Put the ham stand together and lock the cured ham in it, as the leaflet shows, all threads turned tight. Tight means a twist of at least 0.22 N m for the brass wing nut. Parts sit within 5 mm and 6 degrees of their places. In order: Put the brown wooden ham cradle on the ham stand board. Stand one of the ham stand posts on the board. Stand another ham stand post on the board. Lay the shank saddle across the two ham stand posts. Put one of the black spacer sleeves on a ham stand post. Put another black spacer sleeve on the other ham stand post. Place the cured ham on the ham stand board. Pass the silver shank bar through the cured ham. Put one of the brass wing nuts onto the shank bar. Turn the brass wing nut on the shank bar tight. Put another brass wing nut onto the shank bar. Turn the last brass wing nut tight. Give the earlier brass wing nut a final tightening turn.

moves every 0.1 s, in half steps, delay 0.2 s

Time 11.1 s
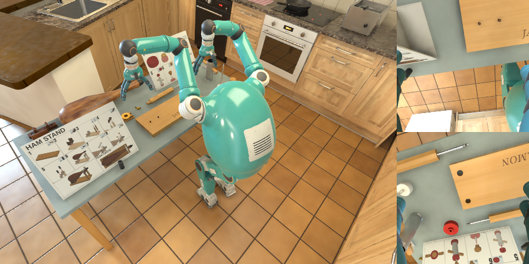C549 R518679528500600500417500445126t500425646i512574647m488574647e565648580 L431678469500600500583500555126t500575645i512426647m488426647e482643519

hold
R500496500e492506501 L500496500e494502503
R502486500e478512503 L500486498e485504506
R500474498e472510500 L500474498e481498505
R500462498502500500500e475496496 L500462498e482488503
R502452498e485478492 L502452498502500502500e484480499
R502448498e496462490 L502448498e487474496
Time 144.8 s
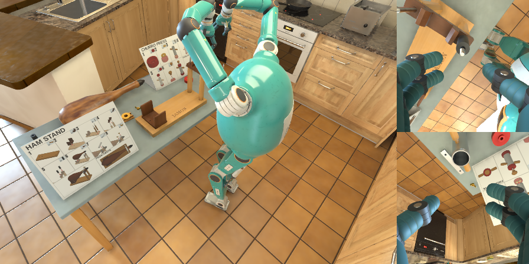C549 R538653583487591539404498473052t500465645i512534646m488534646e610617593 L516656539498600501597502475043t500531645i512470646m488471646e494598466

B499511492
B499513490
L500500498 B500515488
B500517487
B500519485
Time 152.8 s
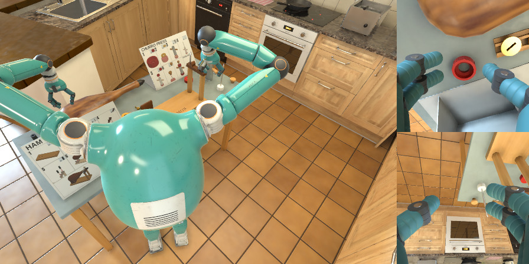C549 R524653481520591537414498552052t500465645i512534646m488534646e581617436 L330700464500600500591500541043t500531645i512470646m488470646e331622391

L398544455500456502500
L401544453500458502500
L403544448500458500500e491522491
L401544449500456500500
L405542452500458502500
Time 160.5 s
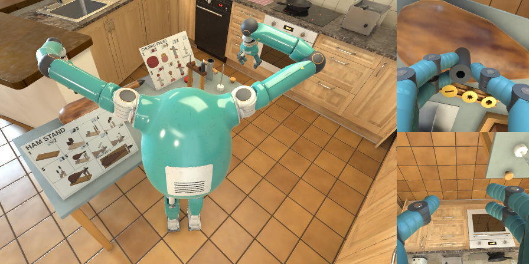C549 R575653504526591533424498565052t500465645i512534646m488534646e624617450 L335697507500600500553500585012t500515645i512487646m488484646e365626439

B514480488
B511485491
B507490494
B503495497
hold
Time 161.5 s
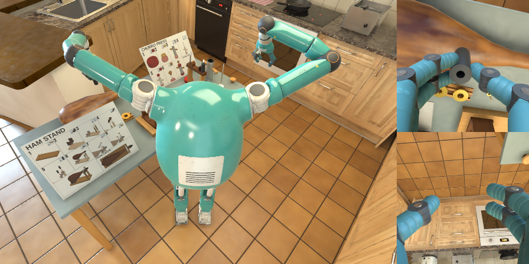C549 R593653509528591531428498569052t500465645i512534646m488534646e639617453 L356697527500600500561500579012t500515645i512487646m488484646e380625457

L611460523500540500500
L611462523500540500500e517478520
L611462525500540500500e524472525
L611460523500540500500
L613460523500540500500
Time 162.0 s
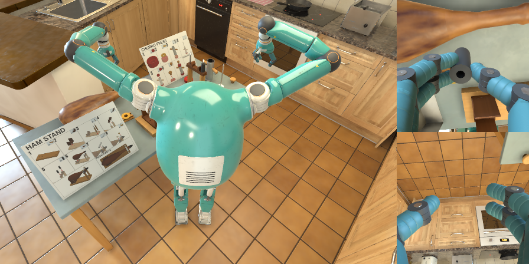C549 R593653509528591531428498570052t500465645i512534646m488534646e639617453 L383687533499600501584500555012t500515645i512487646m488484646e383620458

L613460523500540500500
L611460523500540500500
L611460523500540500500
L611460523500540500500e554474546
L613460523500542500500e560474547
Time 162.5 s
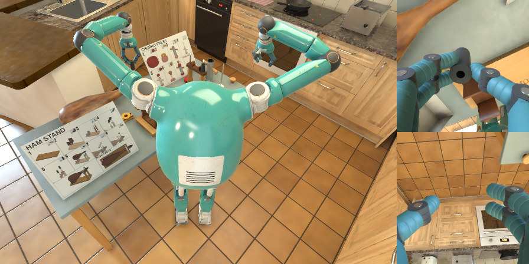C549 R593653509528591531428498570052t500465645i512534646m488534646e639617453 L414676540498600501598501520012t500515645i512487646m488484646e391614468

L611460523500540500500e564480549
L611462523500540500500e568484546
L611460525500540500500e574484543
L609462523500540500500e580486542
L611462523500540500500
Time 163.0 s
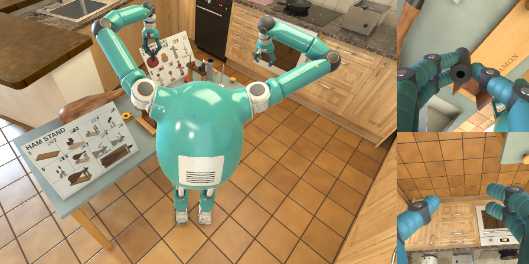C549 R593652510528591531428498570052t500465645i512534646m488534646e639617453 L448664547498600502597503477012t500515645i512487646m488484646e412607483

L611456523502538500500
L611462523502538500500
L607464524500538500500
L592468520500534500500
L569476513502526500500
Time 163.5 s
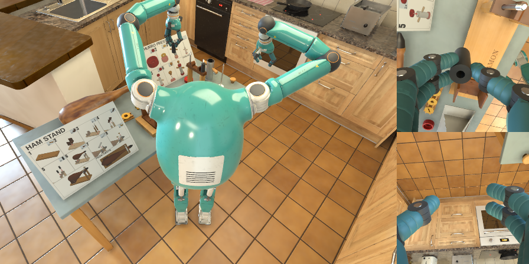C549 R593653509528591531428498570052t500465645i512534646m488534646e639617453 L479653554498600502582503443012t500515645i512487646m488484646e438606494

L535486507
L510496502500504500500
hold
hold
L500500500
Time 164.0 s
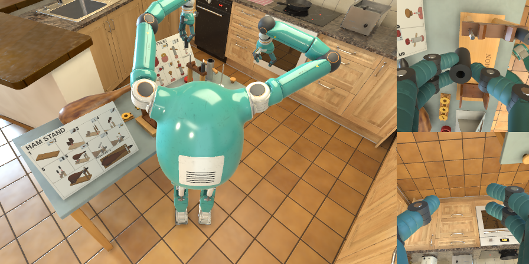C549 R593653509527591531428498570052t500465645i512534646m488534646e639617453 L491649556498600503572503431012t500515645i512487646m488484646e449607496

hold
L500498500
L500498502
hold
hold
hold
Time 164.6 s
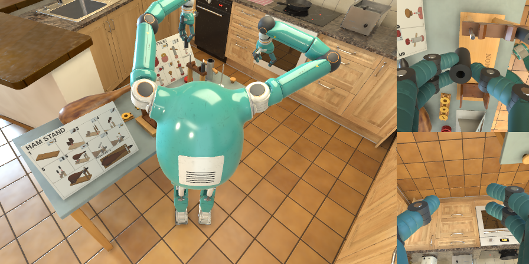C549 R593653510527591531428498570052t500465645i512534646m488534646e639617453 L491648557498600503572503431012t500515645i512487646m488484646e449607496

L518504501
L535510503500502500500
L531520501
L518528501
L506524501
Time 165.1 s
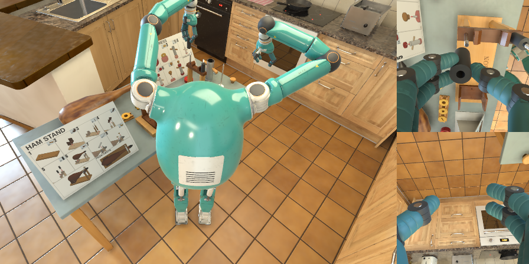C549 R594653510527591531428498570052t500465645i512534646m488534646e639617453 L496651557498600502571503430012t500515645i512487646m488484646e454609497

L500516500
L500508500
hold
hold
hold
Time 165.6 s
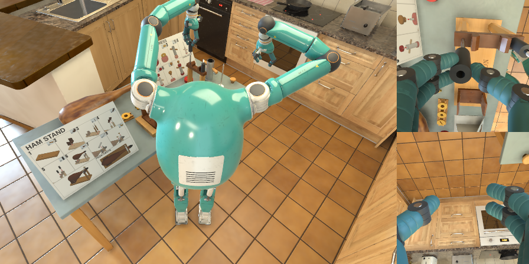C549 R593653510527591531428498570052t500465645i512534646m488534646e639617453 L497655557498600503571503430012t500515645i512487646m488484646e453610497

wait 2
L498502500500502500500
L498506500
L500510500
L500512500
L500512500
L498510498504500497500e483492497
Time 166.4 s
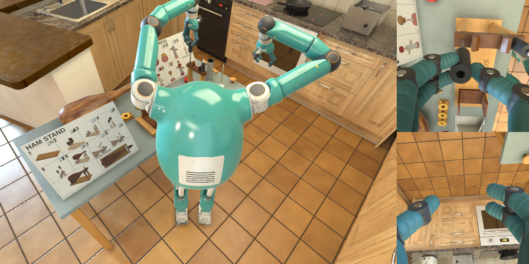C549 R593653510527591531428498570052t500465645i512534646m488534646e639617453 L497656557498600503571503429012t500515645i512487646m488484646e452611498

L493506495505500493500
L491504493507498493500
L493508493505500493500
L497508494503500495500
L500510498
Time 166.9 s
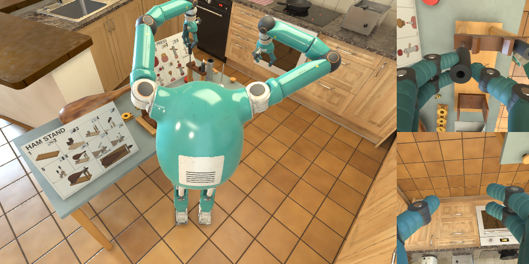C549 R593653509527591531428498570052t500465645i512534646m488534646e640617453 L496659556501600506571503430012t500515645i512487646m488484646e446609497

L500510500
L500512500
L500508500
L500504500
hold
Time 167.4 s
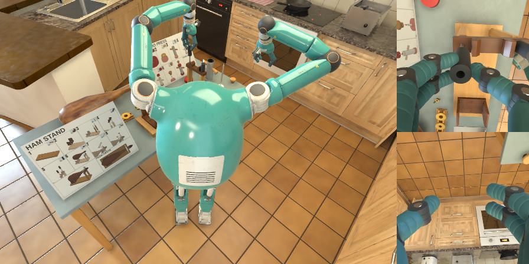C549 R593653510527591531428498570052t500465645i512534646m488534646e639617453 L496661556503600508571503430012t500515645i512487646m488484646e442609496

hold
L502504502498500502500
L505512503495500505500
L507524507493500507500
L507536507493500507500
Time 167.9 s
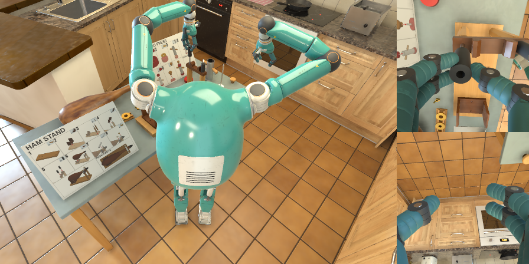C549 R593653509527591531428498570052t500465645i512534646m488534646e639617453 L496663556502600507571503430012t500515645i512487646m488484646e443610497

L505544505495500505500
L502544502
L500536500
L500522500
hold
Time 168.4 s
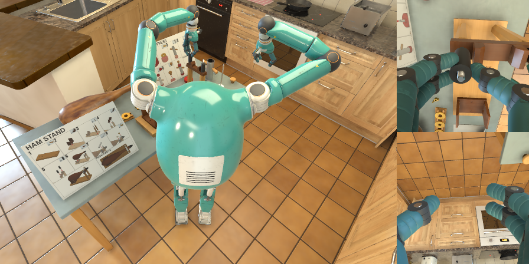C549 R593653510527591531428498569052t500465645i512534646m488534646e639617453 L497674557498600502571503430012t500515645i512487646m488484646e448616500

L500502500
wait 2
L500502500
L500508500
L500512500
L500512500
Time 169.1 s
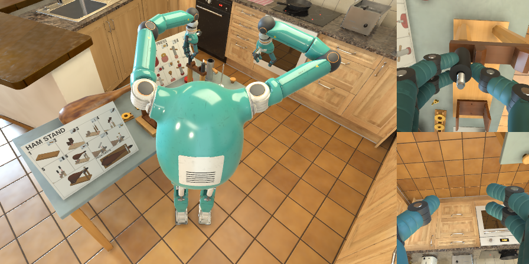C549 R593653510527591531428498570052t500465645i512534646m488534646e639617453 L497675557498600502571503430012t500515645i512487646m488484646e448617500

L500508500
hold
L500500500
hold
hold
hold
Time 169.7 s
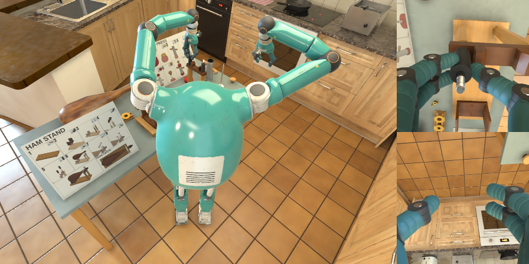C549 R593653510527591531428498570052t500465645i512534646m488534646e639617453 L497676557498600502571503430012t500515645i512488646m488485646e447617500

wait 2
Lt500490496i500508497m500508497
Lt500498499i500502499m500502499
Lt500501500i500499500m500499500
Lt500502500i500498500m500498500
Lt500503500i500497500m500497500
Lt500505500i500493500m500495500
Lt500512500i500485500m500487500
Lt500510500i500488500m500491500
hold
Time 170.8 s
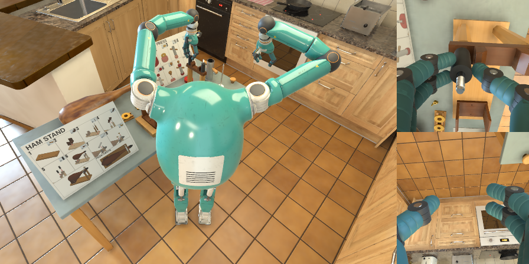C549 R593653510527591531428498570052t500465645i512534646m488534646e639617453 L497677557498600502571503430022t500520645i512482646m488480646e447618500

Lt500502500i500498500
hold
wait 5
R467506497499506520500t500494500i500506500m500506500 L500472500t500506500i500493500m500494500
R430512493499516543500 L498440498500498498500t500515500i500485500m500485500
R403510489495524559500 L496420490493486495500t500522500i500478500m500478500
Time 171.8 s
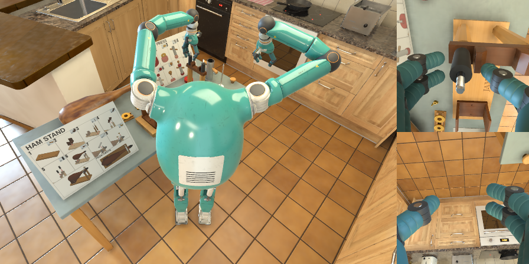C549 R592653509526592531429497570052t500465645i512534646m488534646e639617453 L497676557498600502571503430040t500529645i512472646m488472646e448617500

R385504488489530573500 L493418481485472492500t500523500i500474500m500474500
R382490486484534575500 L490434473478460489500t500527500i500472500m500477500
R384476484478536576500e502502500 L489450467473450486500t500526500i500474500m500478501
R392462485473538573500e502498498 L487462466471448484500
R401448487468538570500e502498498 L484462464471446484500t500506500m500490499
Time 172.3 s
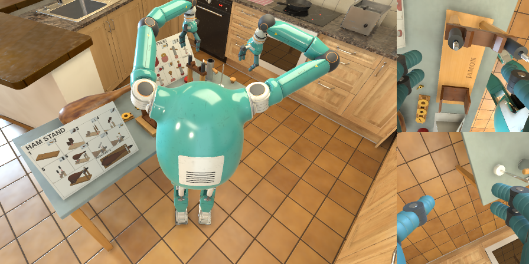C549 R566654506481596522456472585063t500459645i512539646m488539646e639618455 L496658553505600493583492445096t500557646i512443647m488444647e448612498

R411442490462538569500 L484466464471446484500t500504499m500495499
R420430494458538567500 L484464464471448484500t500502500
R429422501456538566500 L484468460471448484500t500502500
R438416506453536564500 L481474456471446484500
R451414510451534560500 L476486453471446484500t500499500
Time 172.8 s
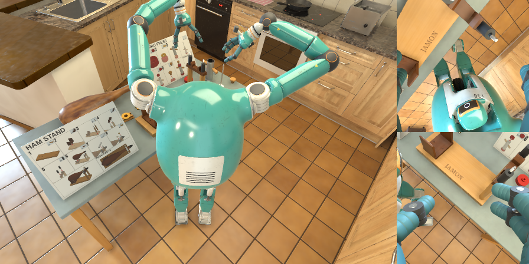C549 R539639501431572510505491599063t500459645i512539646m488539646e639618455 L493647543529593476595470497126t500576645i512426647m488427647e436609495

R462412516447534559500 L474498451471446482500e400498457
R473412524444532557500e502498498 L472502454471446482500
R484412529444528557500e501496496 L471502458471446484500
R495410535444528557500 L465496481471448484500
R505424542442526556500 L457506511471448484500
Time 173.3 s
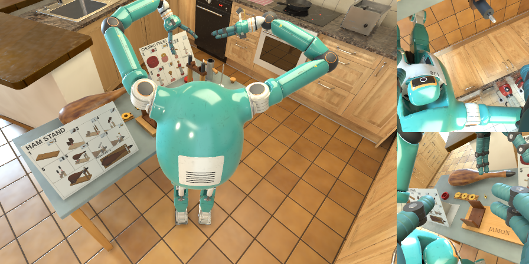C549 R526615505406531512527550583063t500459645i512539646m488539646e639619456 L487644530556579475576462552126t500575646i512426647m488426647e411609484

R514426550442524556500 L456504529471446484500
R521430553440522556500 L455502533471448484500
R529438554440520556500 L454502531473448484500
R535446557440520556500 L454502531473446484500
R542456560442520556500 L454502531473446484500
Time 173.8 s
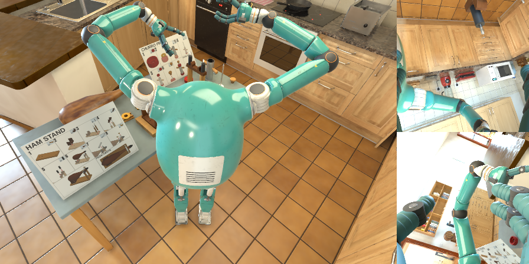C549 R528590519406489533498596529063t500459645i512539646m488539646e639619456 L475644533579562493528475593126t500575646i512426647m488426647e393613470

R548464563440518558500 L456502531473448484500
R555476564440518558500 L464502526478456487500
R559486564440518558500 L473502518482466489500
R558496560442516558500 L485500510489482494500
R560508561442516558500
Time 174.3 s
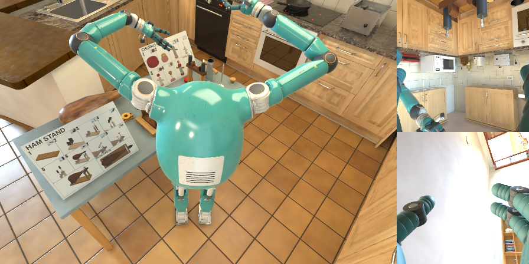C549 R540580536424471558454587482063t500459645i512539646m488539646e639621457 L465644541584551517483495598126t500575646i512426647m488426647e386616462

R564518559443518560500
R565530553445520559500
R564540547445522559500
R563548541445522559500
R560558533445522559500
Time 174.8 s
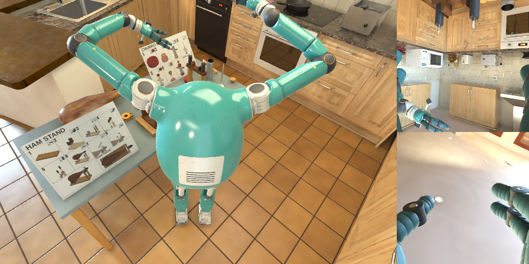C549 R559585554454479586412524459063t500459645i512539646m488539646e640623458 L463644542584550521475501597126t500575646i512426647m488426647e385616460

R557568527444524557500
R555574518444528557500
R550578508444530557500
R546586497444532555500
R540588486444534553500
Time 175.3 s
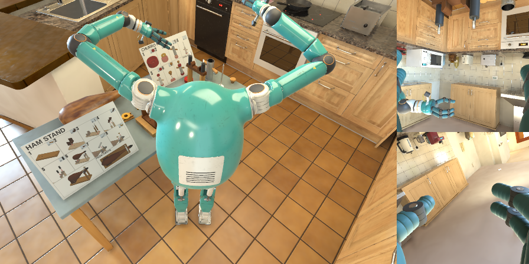C549 R574601562477508597409462482063t500459645i512539646m488539646e640624459 L463644542584550521476500597126t500575646i512426647m488426647e385616460

R538590474443538551500
R533592462443540549500
R527590451442542545500
R523586440440544542500
R517578427439544538500
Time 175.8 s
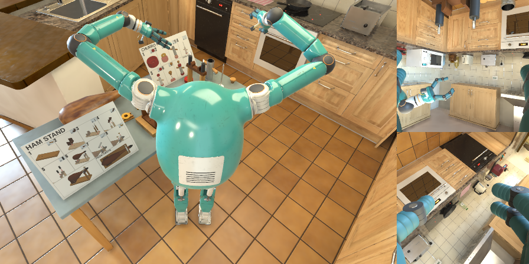C549 R586626557494552585443429540063t500459645i512539646m488539646e640624459 L463644542584550521476500597126t500575646i512426647m488426647e385616460

R513572417438546532500
R512556421445540523500
R506536436458530517500
R504518463475518508500
hold
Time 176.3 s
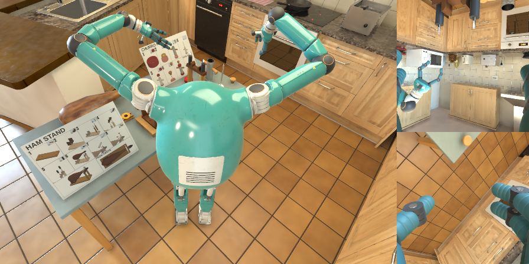C549 R591648536500589546490454588063t500459645i512539646m488539646e640624459 L463644542584550521476500597126t500575646i512426647m488426647e385616460

hold
hold
hold
hold
B499502503
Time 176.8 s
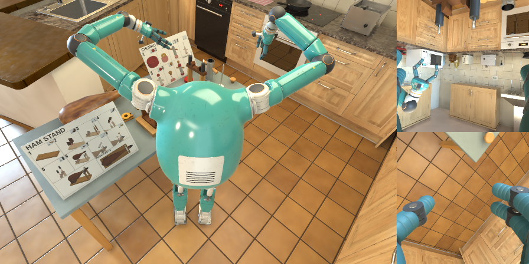C549 R592650531500593536499464593063t500459645i512539646m488539646e639624459 L463644542584550521476500597126t500575646i512426647m488426647e385616460

B496506511
B491513522
B486520534
B481525543
B478529550
B477531554
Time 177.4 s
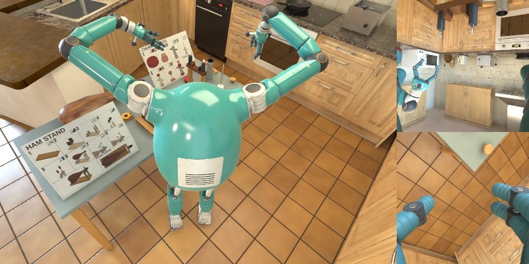C549 R580650533498593536493464593063t500459645i512539646m488539646e632624464 L451644536583550526470500595126t500575646i512426647m488426647e378616449

B476532556
B477531554
R500500498 B479529550
B482525544
B485520536
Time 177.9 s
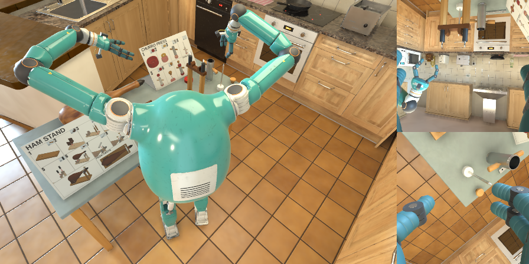C549 R539650530491593534474464590063t500459645i512539646m488539646e604624474 L412644507576550542451500587126t500575646i512426647m488426647e359616407

B489514525
B495507513
B499503506
B499506508
B497512517
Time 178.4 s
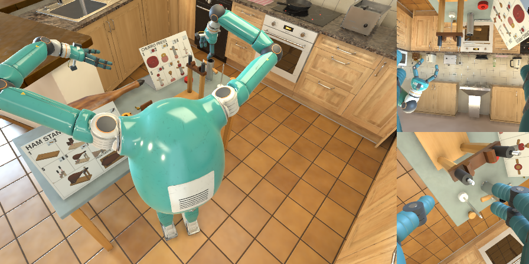C549 R516650524487593534464464586063t500459645i512539646m488539646e587624477 L393644486570550551441500581126t500575646i512426647m488426647e352616381

B496519528
B494524536
B493529542
B492532546
B491533549
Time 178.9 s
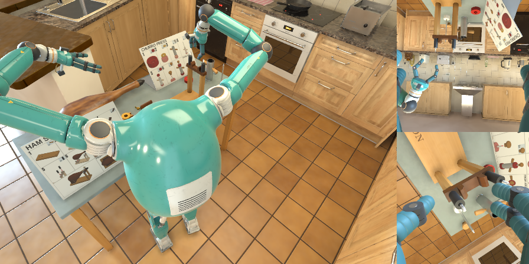C549 R496650522483593532456464582063t500459645i512539646m488539646e568624481 L377644473565550558433500575126t500575646i512426647m488426647e345616360

B491534551
B491533550
B492532547
B493528542
B494524536
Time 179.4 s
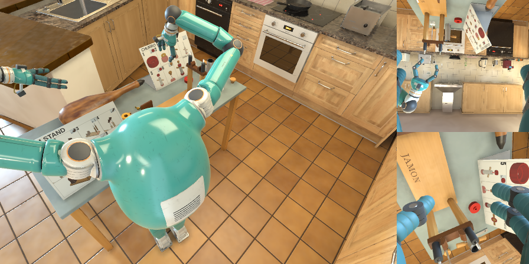C549 R461650511478593529442464574063t500459645i512539646m488539646e542624483 L351644442554550568422500562126t500575646i512426647m488426647e340616330

B495518528
B497512519
B499507510
hold
hold
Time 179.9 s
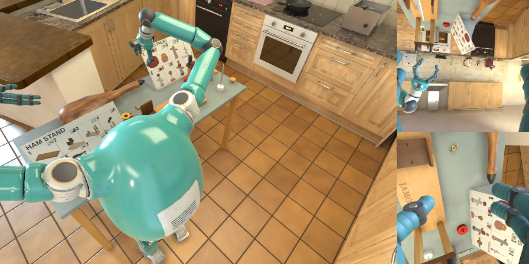C549 R436650499475593526434464566063t500459645i512539646m488539646e520624482 L336644417545550574415500552126t500575646i512426647m488426647e339616305

hold
hold
hold
hold
hold
